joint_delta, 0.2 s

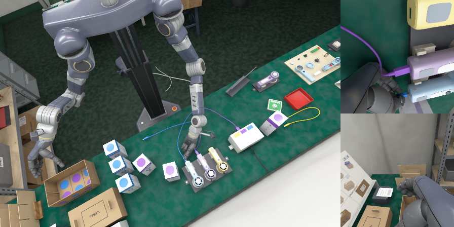R joints 94 38 -60 118 11 -84 90, 426 -519 392, 71 -2 -71, -3 -100 0, 93, tips 15 -7 124, 21 101 125, 3 100 125, -13 101 122, -27 98 106. L joints 36 25 -71 53 75 -32 114, 549 41 40, 60 -79 -11, 9 -7 99, 0, tips 16 -37 124, 17 -55 125, 5 -40 111, -10 -41 57, -21 -40 52. Torso joints 746. Base. Camera 766 -14 1111, -44 7 -90, 39 91 -12

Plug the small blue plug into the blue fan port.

R498501500499499500502501t500500500i500500500m500500500l500503499 L497505506493508501494500t502484494i503516493m499496503r500500500l500500500 B500500500
